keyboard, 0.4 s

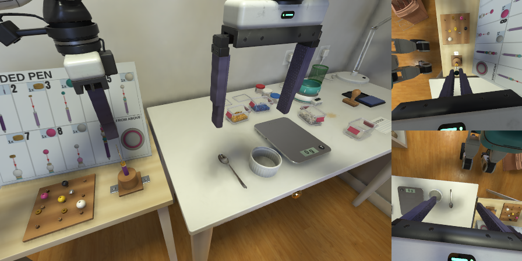R 103 175 280, 0 100 0, -95 0 -32, 128. L -186 241 312, 0 100 0, -46 0 89, 15. Base. Camera 1197, 0 61 79, 100 0 0

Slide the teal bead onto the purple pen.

L> f10 s1 x5
